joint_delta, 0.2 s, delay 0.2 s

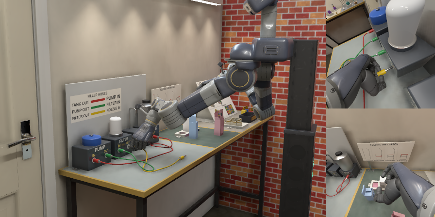R joints 82 44 -37 94 73 -92 13, 444 -418 229, 19 62 -76, 96 -29 0, 19, tips 17 23 106, 17 71 108, 6 43 74, -10 40 66, -21 39 60. L joints 6 60 -77 60 26 -96 142, 593 83 29, 28 -17 -95, -12 -98 14, 4, tips 18 -33 105, 18 -59 108, 6 -45 64, -10 -42 57, -22 -41 52. Torso joints 629. Base. Camera -215 1529 534, 41 -89 -18, -91 -42 1

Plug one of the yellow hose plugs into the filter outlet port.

R500500500500500500500501t500500501i500500500m500500500r500501500l500500500 L491504504482501508495496t500491496i502511494m500500500r499499500l501501500 B500500500
